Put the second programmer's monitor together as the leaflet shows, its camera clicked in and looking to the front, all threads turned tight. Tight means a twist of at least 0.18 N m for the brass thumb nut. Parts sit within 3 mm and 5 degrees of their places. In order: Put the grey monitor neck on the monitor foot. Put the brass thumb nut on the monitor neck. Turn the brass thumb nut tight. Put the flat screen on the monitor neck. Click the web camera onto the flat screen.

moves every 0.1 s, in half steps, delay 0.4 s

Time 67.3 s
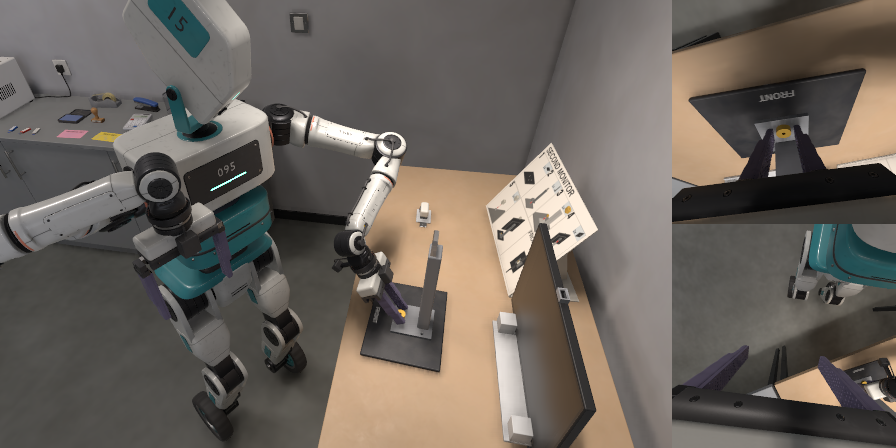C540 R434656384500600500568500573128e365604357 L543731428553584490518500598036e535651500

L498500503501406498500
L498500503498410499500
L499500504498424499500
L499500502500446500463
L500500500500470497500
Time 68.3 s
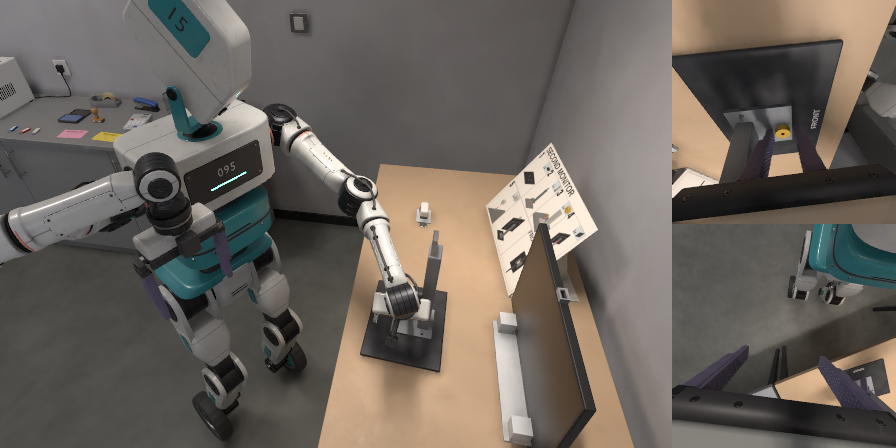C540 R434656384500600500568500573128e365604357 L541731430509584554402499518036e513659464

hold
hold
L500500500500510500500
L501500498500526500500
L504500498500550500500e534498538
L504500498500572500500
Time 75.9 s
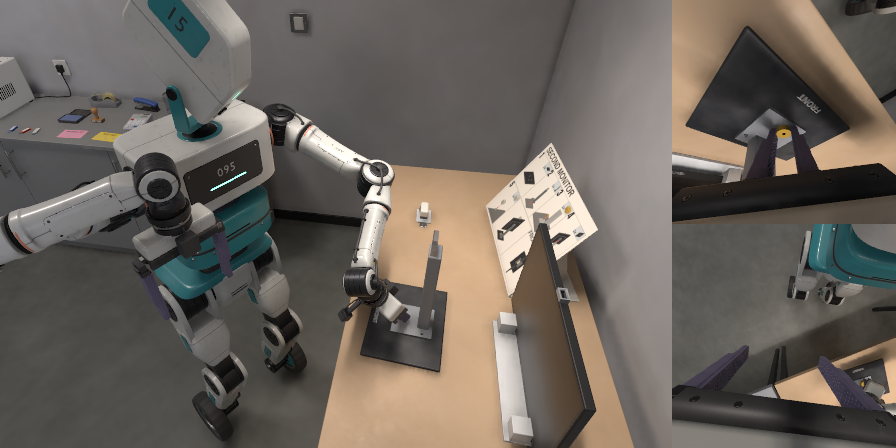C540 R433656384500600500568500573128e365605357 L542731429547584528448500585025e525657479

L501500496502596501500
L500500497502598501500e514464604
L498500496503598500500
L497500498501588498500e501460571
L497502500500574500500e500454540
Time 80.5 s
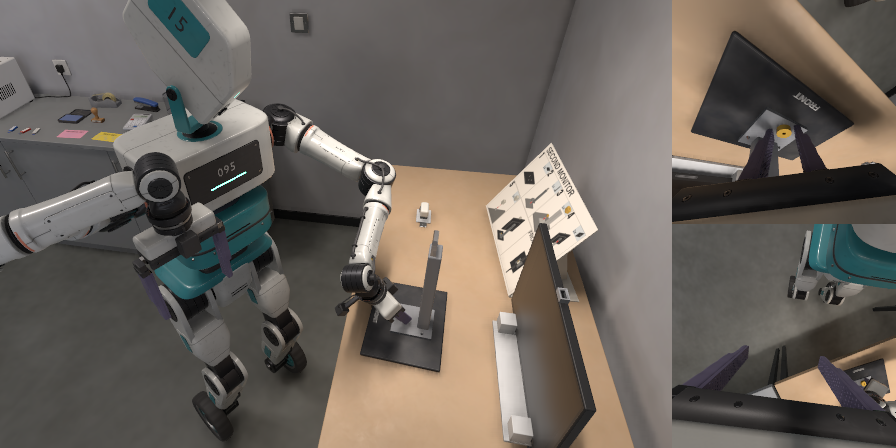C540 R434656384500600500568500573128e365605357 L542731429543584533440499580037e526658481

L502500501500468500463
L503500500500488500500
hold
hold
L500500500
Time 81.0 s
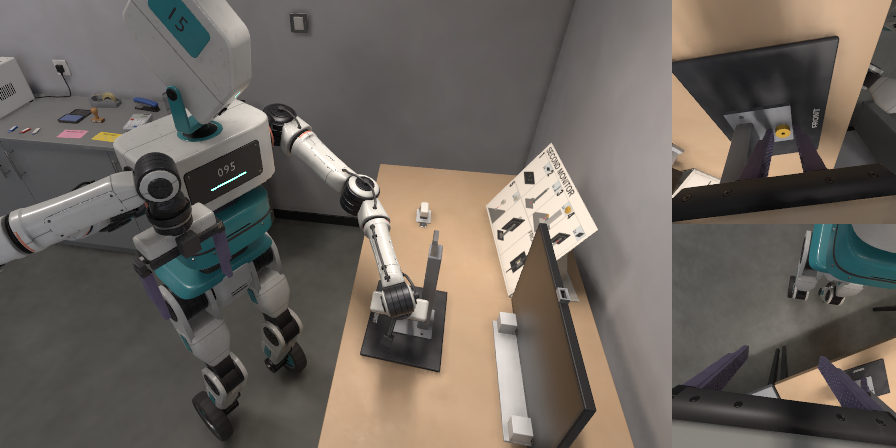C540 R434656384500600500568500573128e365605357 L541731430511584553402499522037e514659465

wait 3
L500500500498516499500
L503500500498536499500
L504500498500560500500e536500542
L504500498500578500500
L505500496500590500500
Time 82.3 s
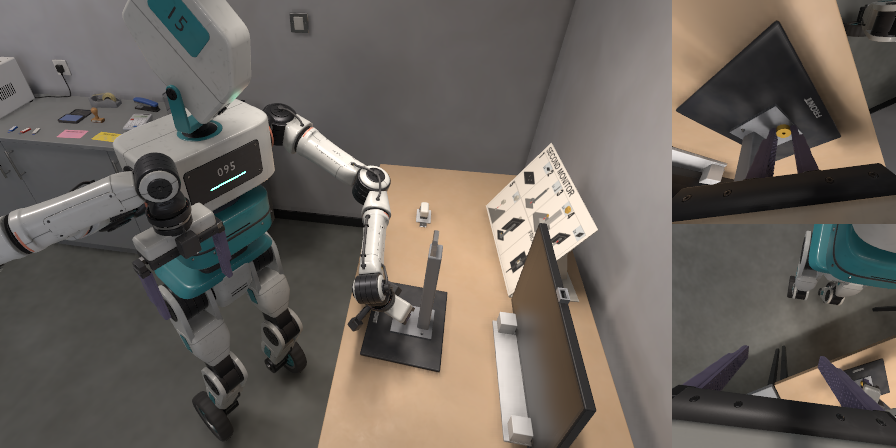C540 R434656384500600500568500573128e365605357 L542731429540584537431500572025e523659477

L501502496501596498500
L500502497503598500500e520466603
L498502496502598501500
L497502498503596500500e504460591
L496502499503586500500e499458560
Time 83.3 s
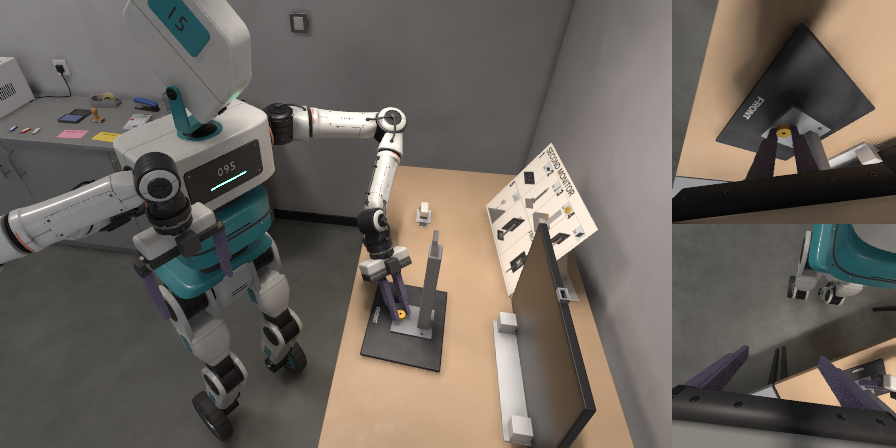C540 R434656384500600500568500573128e365605357 L542731427525584452588500547025e537641525

L501502498500516497500
hold
hold
L501502498500502500517
hold
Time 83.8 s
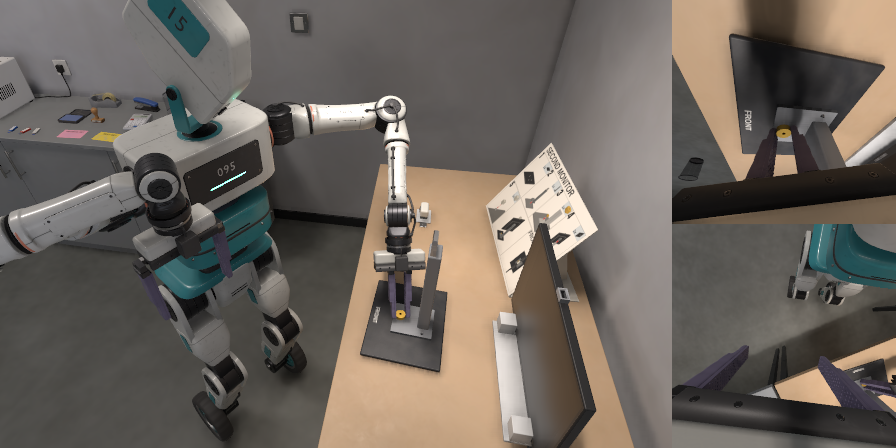C540 R434656384500600500568500573128e365605357 L541731427502584446600501505025e537636528

hold
hold
hold
L500498500
hold
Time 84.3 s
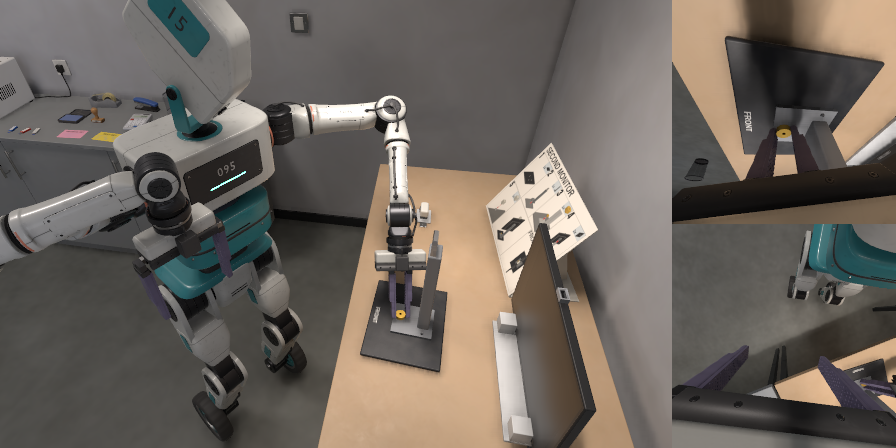C540 R434656384500600500568500573128e365605357 L541731427501584445600500503027e537636528

hold
L500496503
L496482512
L491464521
L487444517501502498500
L480432510503506500500
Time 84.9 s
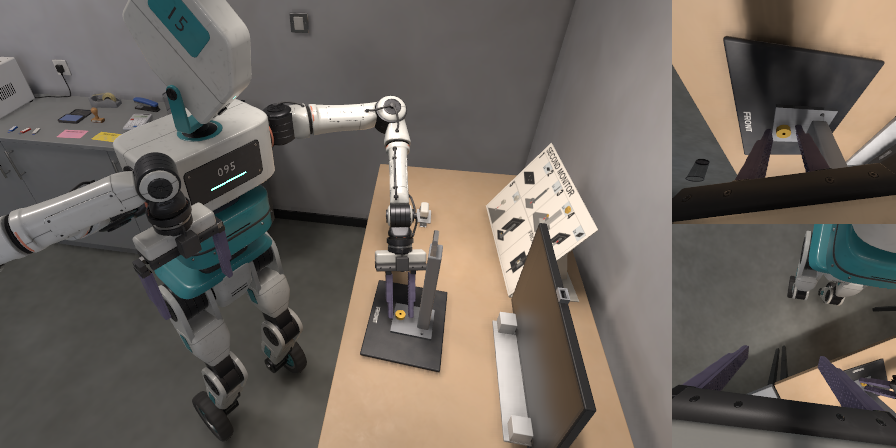C540 R434656384500600500568500573128e365605357 L541731427501584445600500502042e537636528

L472416494504508501500
L467402480507510500500
L465396470508512499500e501452473
L464394462507514500500e501450463
L469394459507514500500e499450459
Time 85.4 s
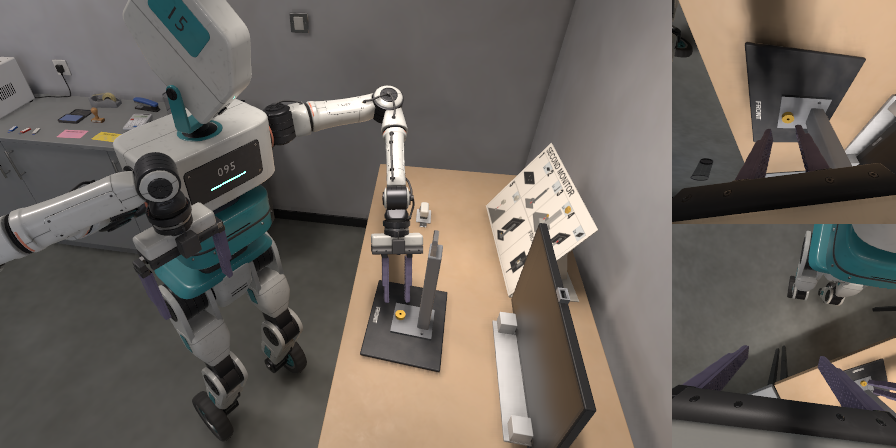C540 R434656384500600500568500573128e365605357 L537717430500584446600500500042e536631535

L476394459507512500500e497454455
L482394454504512501500e494454448
L486396452504514501500
L491408456504512501500
L495422464504508501500
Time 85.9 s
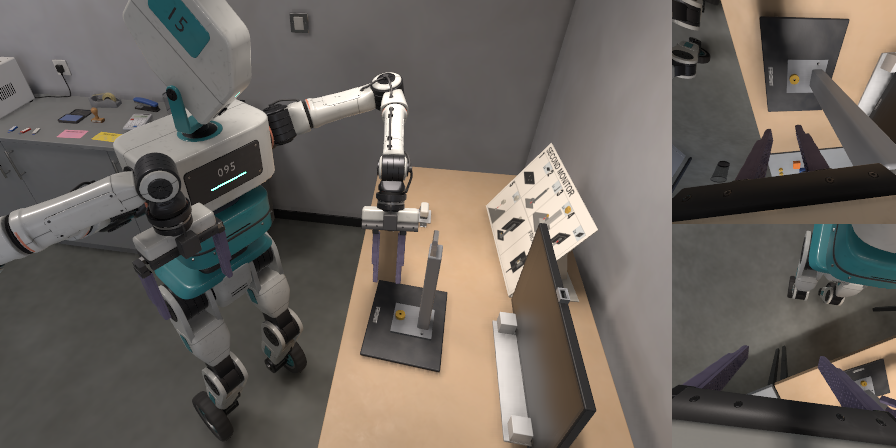C540 R434656384500600500568500573128e365605357 L529688421495588452599499488042e535619529

L499444472503506500500
L502464481
L502484491500502500500
L500494497
L500500500
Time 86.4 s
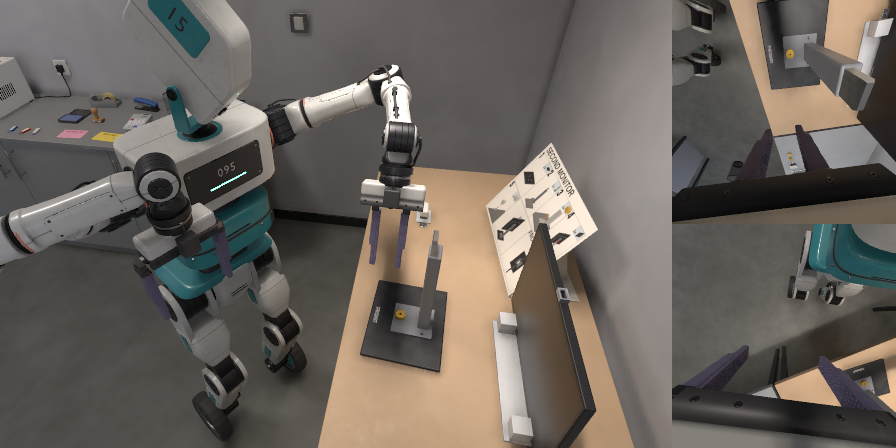C540 R434656384500600500568500573128e365605357 L526663410490590457598501478042e534609515

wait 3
B503500501
B512500503
B526500507
B539500511
B549501514
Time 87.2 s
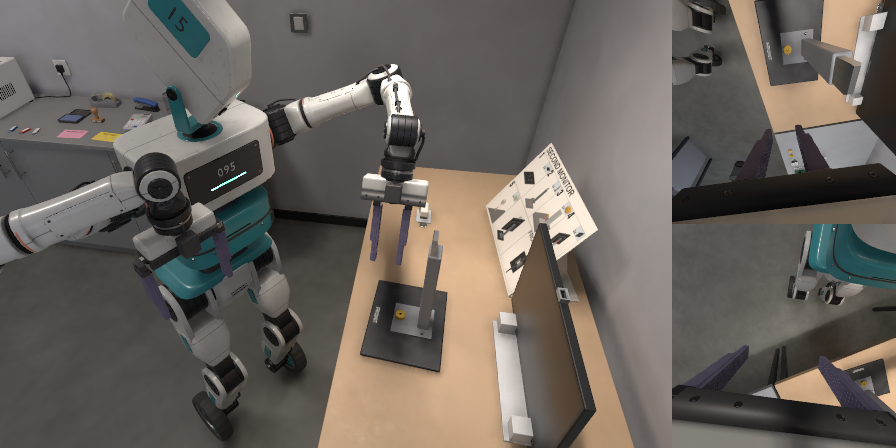C540 R434656384500600500568500573128e365605357 L526660408489590458597501477042e533607511

B556501516
B561501517
B562501517
B560501516
B554501515
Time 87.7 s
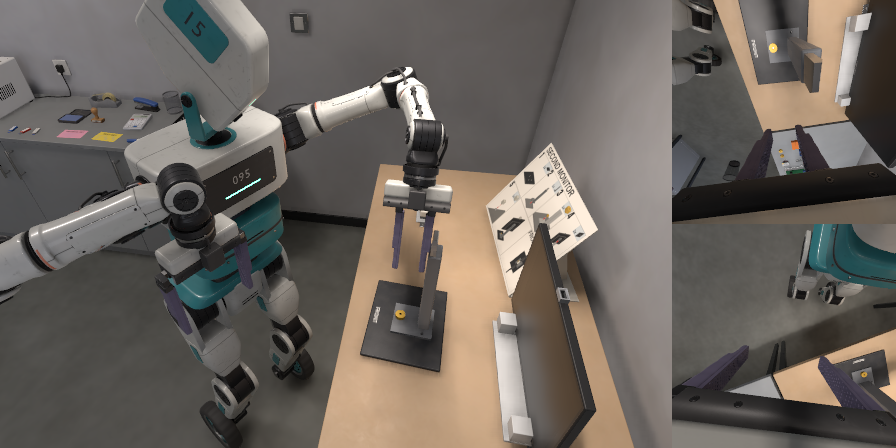C540 R448656374500600500566500575128e381605345 L540660401491590457598501480042e544607505

B546500514
B536500511
B524500507
B511500503
hold
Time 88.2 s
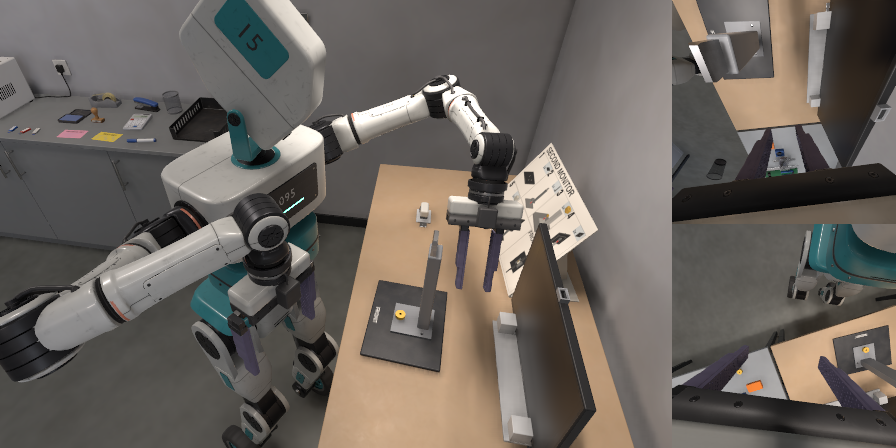C540 R480656355500600500561500579128e414605322 L570660388493590457599501486042e566607492

hold
hold
hold
hold
hold
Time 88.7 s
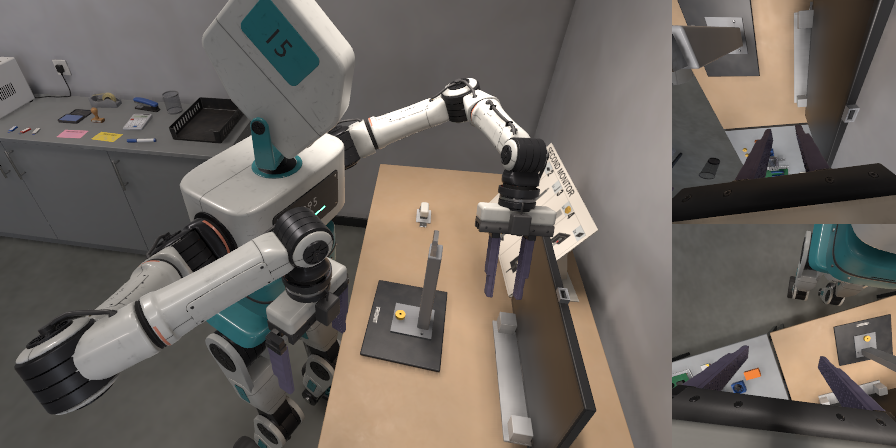C540 R491656349500600500559500581128e426605315 L580660384494590457599501488042e575607487

L521484499500502500508
L545468497
L566456495501504498500
L585446494501506498500
L590448494501506498500
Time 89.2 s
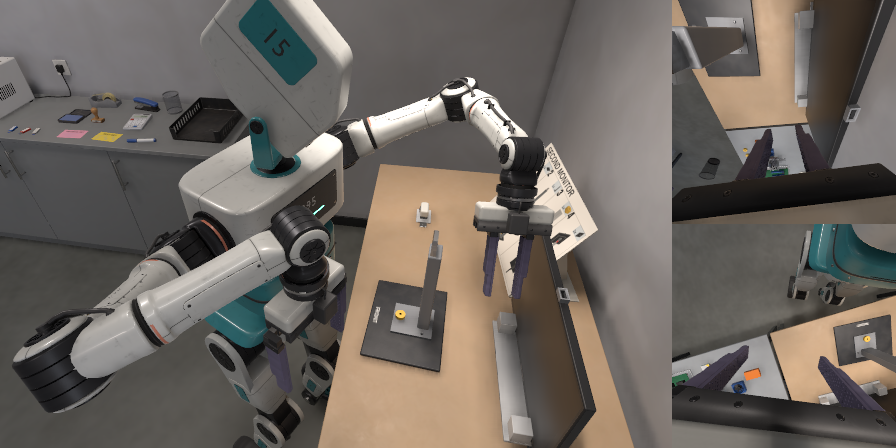C540 R491656349500600500559500581128e426605315 L580660384494590457599501488042e574607488

L585458494501506498500
L566482495501504498500e491496446
L548504496501502498500e495504461
L530528497e502512484
L514548498e508518506
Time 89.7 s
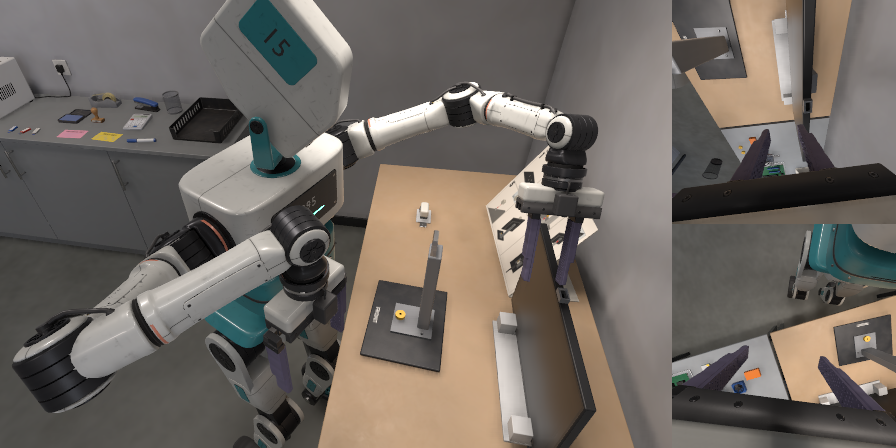C540 R491656349500600500559500581128e426605315 L599648383492590458599501484050e574606478

L507548500
L503534500
L500520500
L500508500
hold
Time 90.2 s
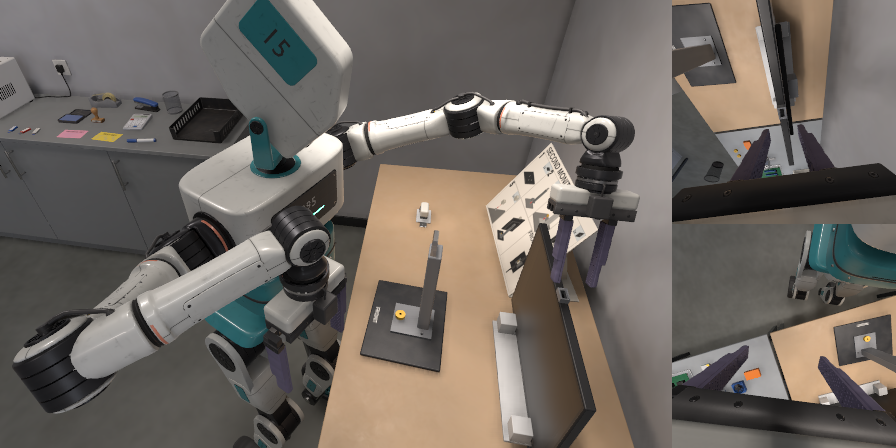C540 R491656349500600500559500581128e426605315 L610651382492591459598501481050e574609470

L500500500500502500500
hold
L498500499
hold
hold
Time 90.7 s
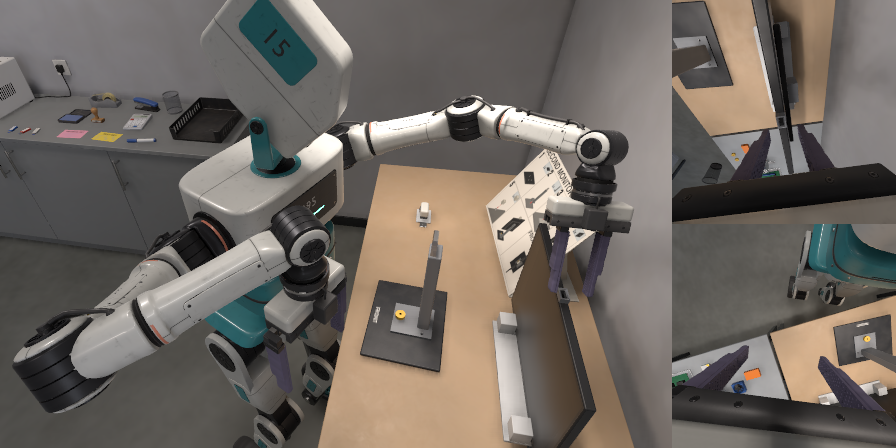C540 R491656349500600500559500581128e426605315 L611656382492591459598500482050e575611471

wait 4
L499500502
hold
hold
hold
L500526500
L499552502
L499566502
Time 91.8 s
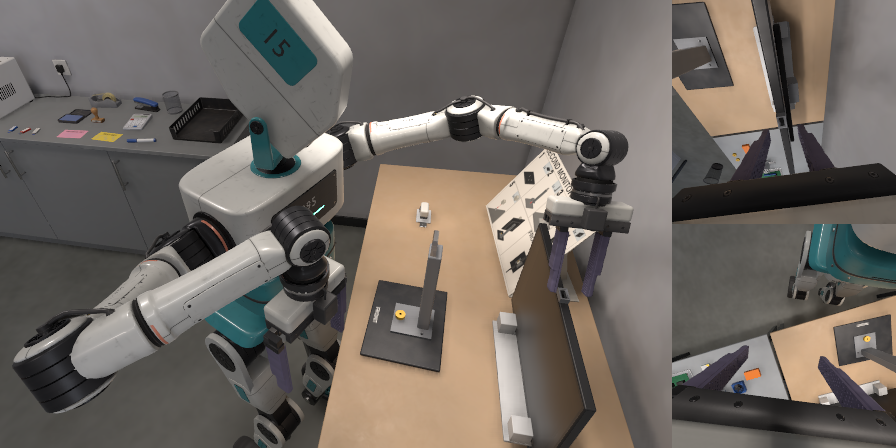C540 R491656349500600500559500581128e426605315 L610656383492591459598500481050e575611471

L499562502e508522516
L499552502e505516514
L499538502
L500522500
hold
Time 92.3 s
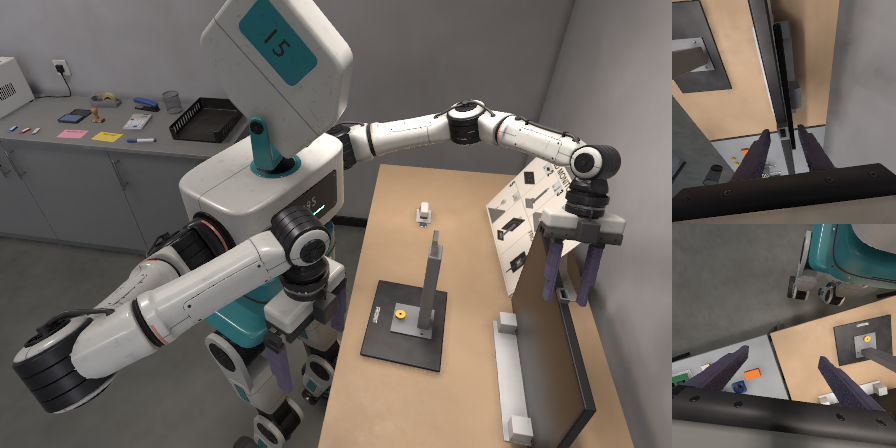C540 R491656349500600500559500581128e426605315 L610665383492591459598500481050e576615474

hold
L500498500500498500460
L500500500500498500460
L500500500500500500460
L500500500500502500460
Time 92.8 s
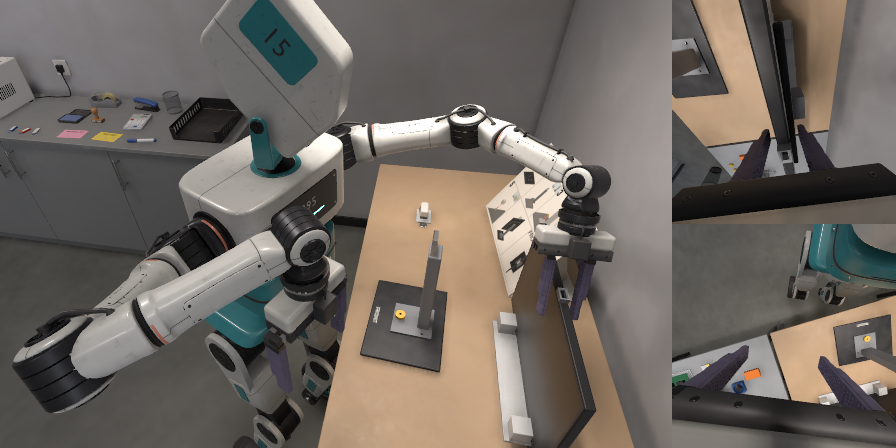C540 R491656349500600500559500581128e426605315 L610674383492591459598500481050e577618475

L500500500500500500475
hold
L500500500500500500500
hold
hold
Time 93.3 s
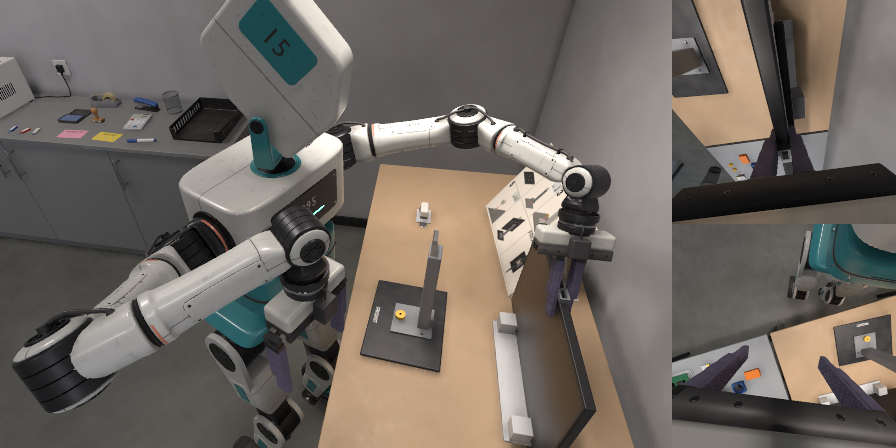C540 R491656349500600500559500581128e426605315 L610674383492591459598500481018e577618475

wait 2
L500478500
L500456500
L500432500
L494412498
L482402497494502498500e489464502
L471412498494506498500e491464506
L452428496497510500500e490468503
L441442495498510499500e491472508
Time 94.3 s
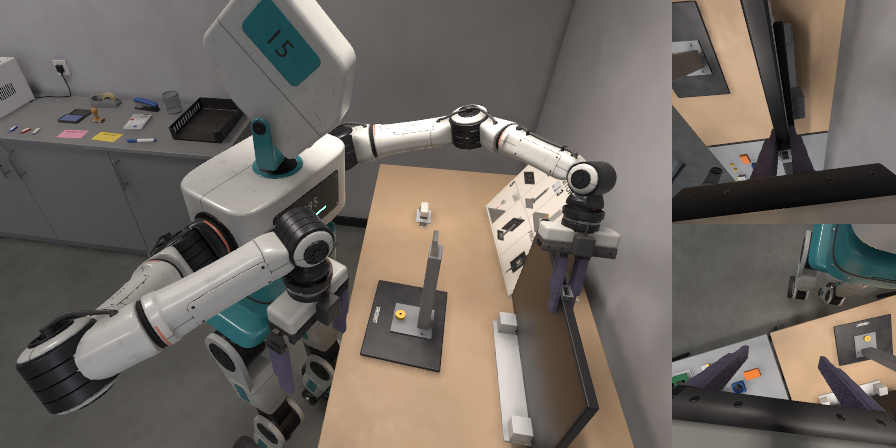C540 R492656349499600500559500581128e426605315 L611670383491592461598502481018e577617474

L445450496498510499500e493478510
L461460498497508498500e496484505
L482472501e497490508
Le498494503
L500482503498500499500
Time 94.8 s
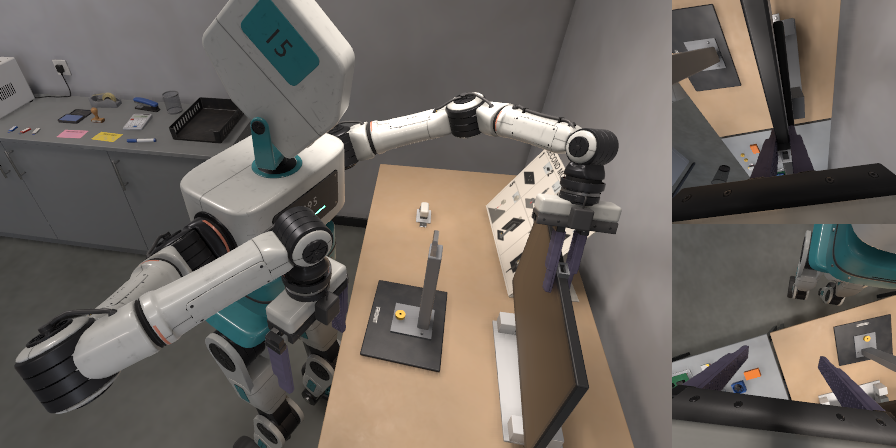C540 R491656349500600500559500581128e426605315 L601654382489591461597501476018e574609474

hold
B499500501
B495500509
B487500523
R496498505 B479499539
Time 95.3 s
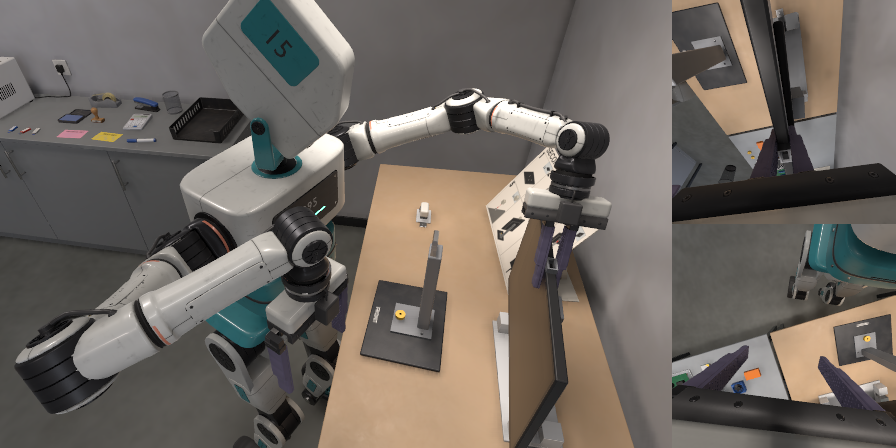C540 R491656349500600500559500581128e426605315 L597651381488591461596500472018e574608474

L497480513 B472499552
R496498505 B466498562
B463498567
L494480505 B463498568
L493480502e496494505 B466498565
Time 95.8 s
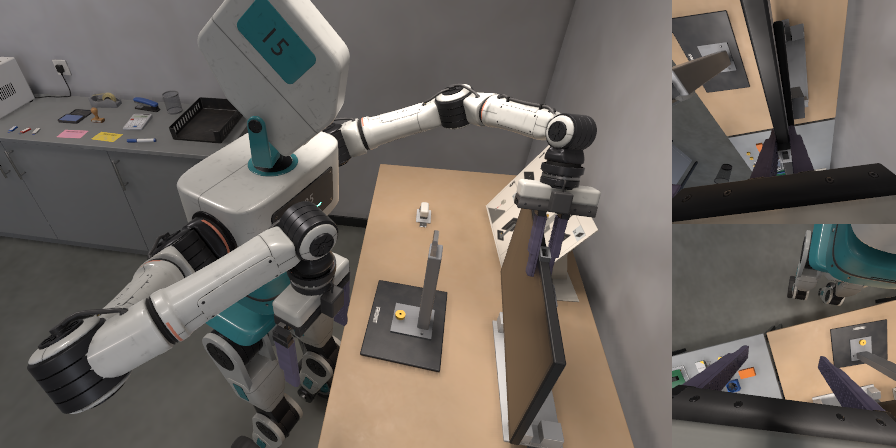C540 R493656354500600500553500585128e430605316 L596652393491591459598500478018e568608485

Le497492500 B470498557
B476498546
B483499532
L498480493 B492500515
R497500498 L499482492
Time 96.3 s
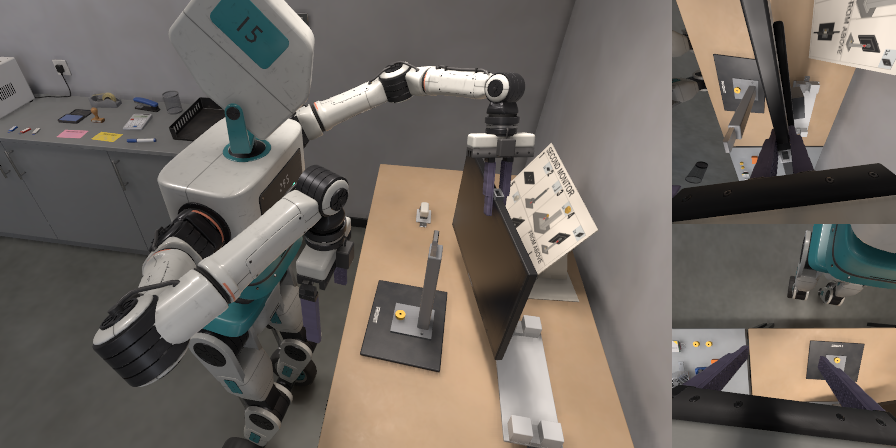C540 R497656376500600500531500595128e446605323 L587651440501591459600500503018e537608521

R498500496 L500482493
hold
hold
hold
hold
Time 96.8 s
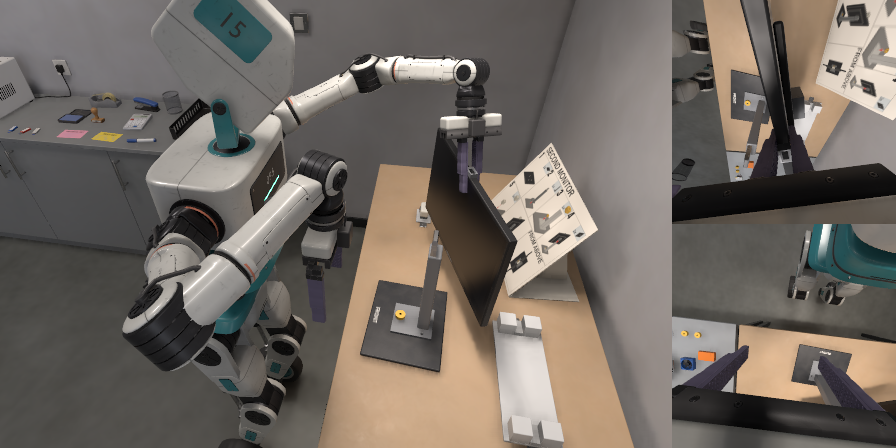C540 R496656385500600500521500598128e451605327 L580651456505591460599501513018e522607532

hold
hold
hold
L488478529500502497500
L480470555500506497500
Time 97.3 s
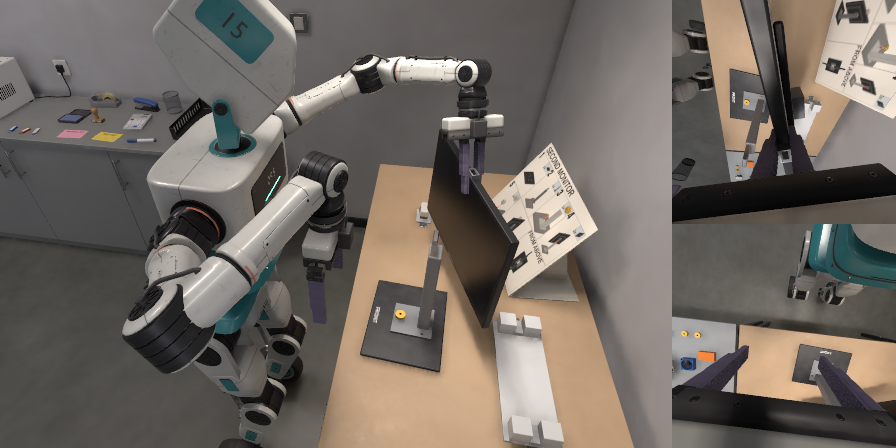C540 R497656384500600500521500598128e451605326 L580651456505591459599501513018e522608532

L473460585501508498500
L467454596502510497500
L463454598501510496500e462496569
L462454596498512496500e457498570
L457452593498514496500e456500564
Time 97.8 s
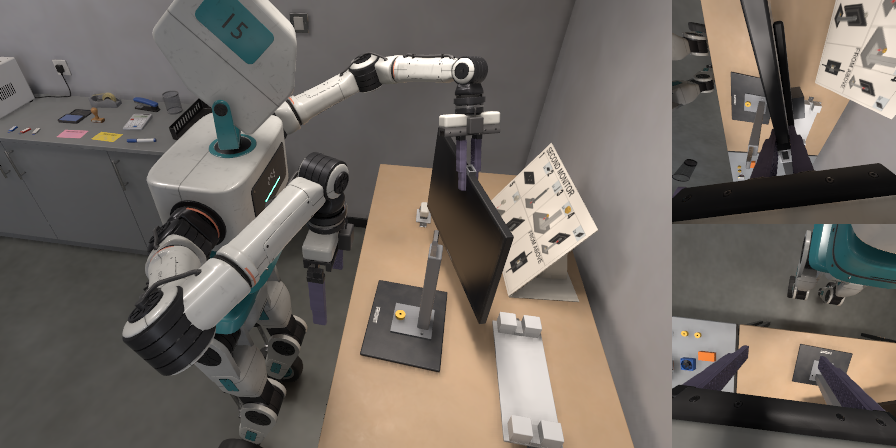C540 R497656384500600500521500598128e451605326 L579650461505591459599500511018e521608537

L452452586501514496500e458500556
L447454563501514496500e463502545
L445458536500514497500e470500533
L446464499497514498500e480496520
L447468467497512498500e491492506
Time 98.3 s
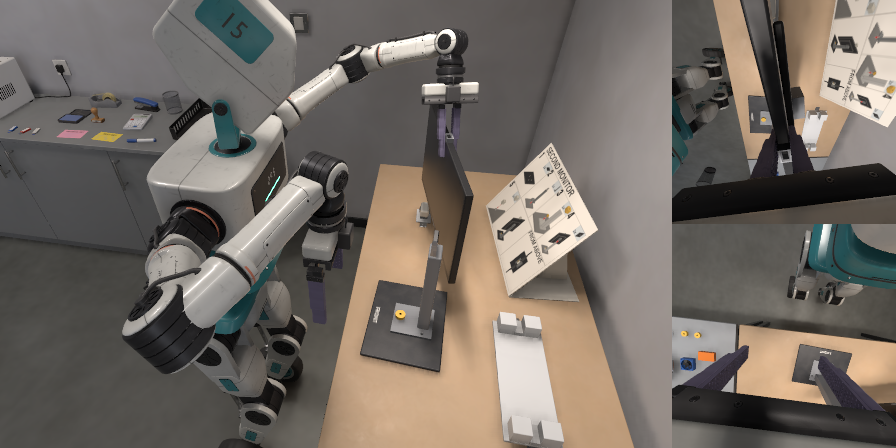C540 R497656384500600500521500598128e451605326 L570643487501591459600498499018e511609555

L446470436498512499500e499486492
L446468416498512499500e511478476
L450468407498510499500e517474465
L456468403498508499500e518468456
L461470402497506500500e523468447
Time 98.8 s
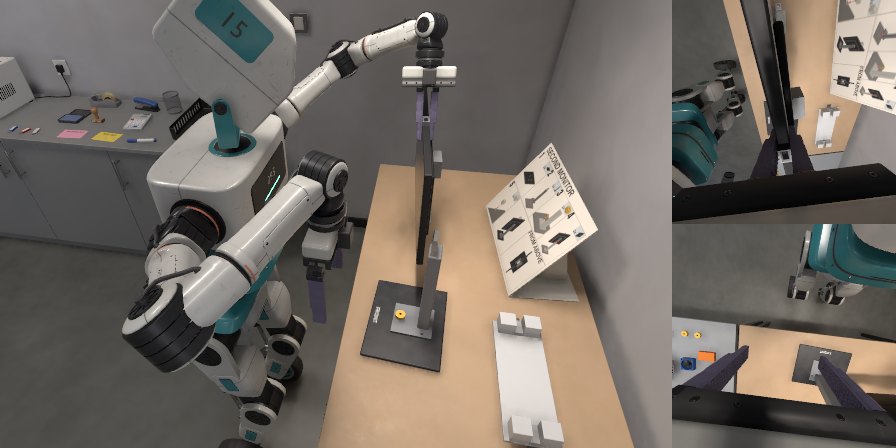C540 R497656384500600500521500598128e451605326 L556637494498592460599497487018e505609563

L465468400497506500500e523468440
L469468399e521468436
L472468398498504499500e519468429
L476470399497504500500e518472423
L480470401497504500500e513474420
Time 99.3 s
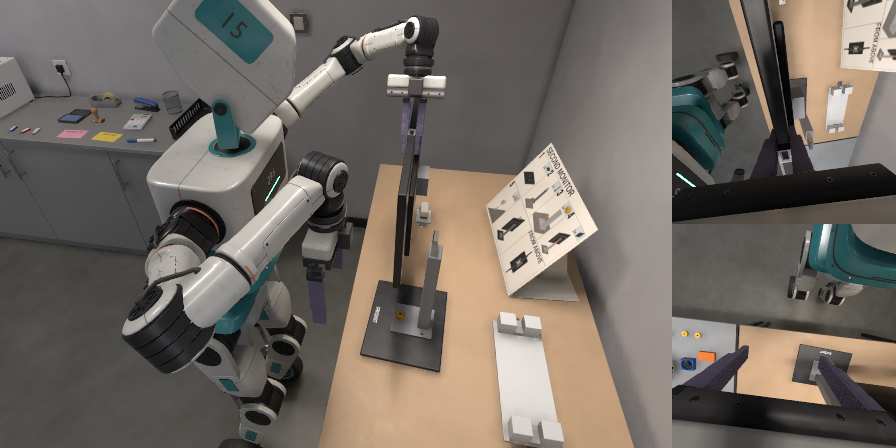C540 R497656384500600500521500598128e451605326 L544633469493591460598498479018e510602552

L492472408497502500500e509478422
L503474420497502498500e507484425
L518478441497502498500e505492438
L528480461e503496450
L535484481e502498464
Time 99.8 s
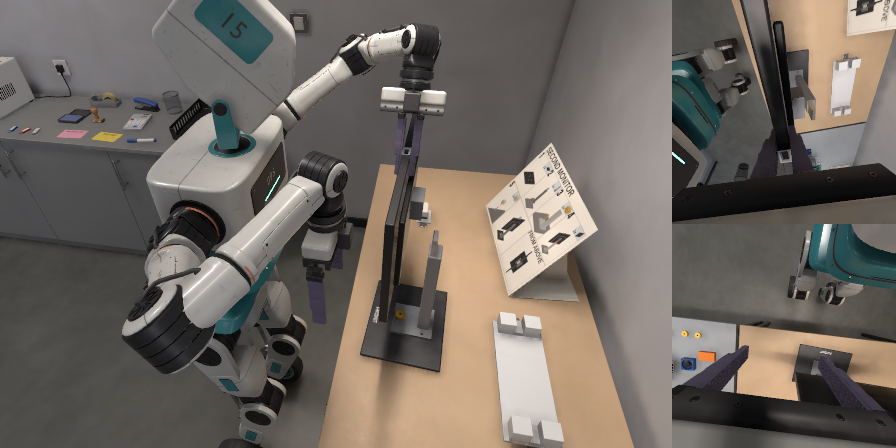C540 R497656384500600500521500598128e451605326 L537629441490591460597500476018e516595532

L530484493e501498476
L518484499e500498487
L504484501e498498496
Le498498499
Le497496500
